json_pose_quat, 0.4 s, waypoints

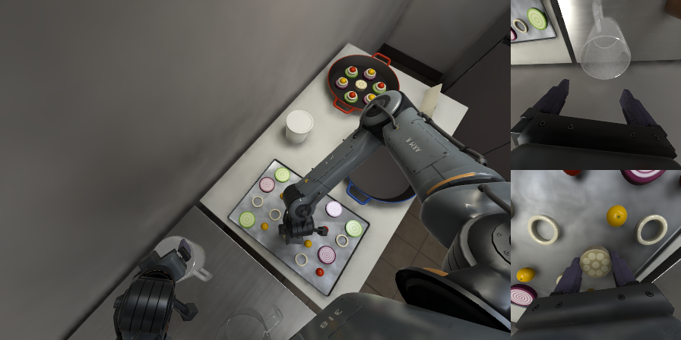R 213 -187 1030, 0 0 -100, -85 53 0, 53. L 335 144 1291, 42 0 -91, 0 100 0, 94. Base. Head -35 69. Camera 206 -32 1894, 30 -21 -93, -57 -82 0
{"right": {"position": [0.213, -0.187, 1.030], "rotation": [0.000, -0.484, 0.875, 0.000], "gripper": 0.053}, "left": {"position": [0.335, 0.144, 1.291], "rotation": [0.214, 0.000, 0.977, 0.000], "gripper": 0.094}, "base": [0.000, 0.000, 0.000], "head": [-0.612, 1.196]}

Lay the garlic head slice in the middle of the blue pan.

{"right": {"position": [0.213, -0.242, 1.079], "rotation": [0.001, -0.474, 0.881, 0.000], "gripper": 0.050}, "head": [-0.610, 1.196]}
